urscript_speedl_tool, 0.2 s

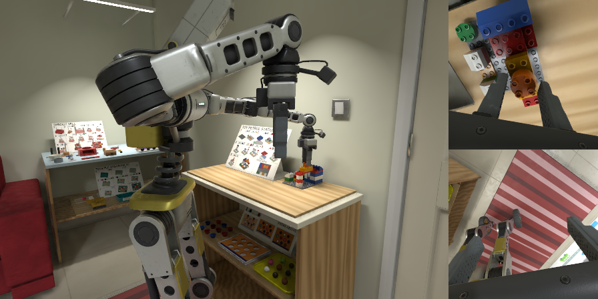R 107 91 522, 0 100 0, -15 0 -99, 110. L 402 309 1283, -1 100 0, 10 0 -100, 40. Base. Camera 442, 0 18 98, 100 2 0

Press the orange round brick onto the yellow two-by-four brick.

speedl(in_tool([0.000, 0.000, 0.000, 0.00, 0.00, 0.00]), a=5) # right
rq_move(0) # right
speedl(in_tool([-0.023, 0.005, -0.133, 0.00, 0.00, 0.00]), a=5) # left
rq_move(161) # left
set_base([0.000, 0.000, 0.00])
